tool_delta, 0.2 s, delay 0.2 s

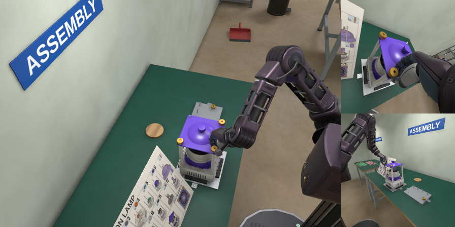R 140 868 604, -1 100 0, -44 0 90, 10, tips 12 27 103, 20 55 105, 5 44 103, -8 36 47, -18 35 43. Base. Camera 1124, -3 74 67, 100 3 0

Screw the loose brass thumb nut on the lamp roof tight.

R504501488500500500490t511520492i498483493m500501499r500500500l500500500 B500500500
